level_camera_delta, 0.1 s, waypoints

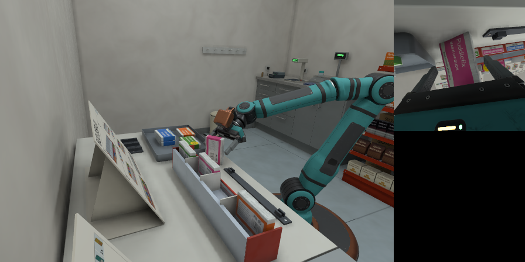R 94 387 918, -62 53 -58, 68 -1 -73, 110. Base. Camera 455, 1 33 94, 100 -3 0

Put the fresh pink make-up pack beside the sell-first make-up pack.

R502499500505513495500 B500501500
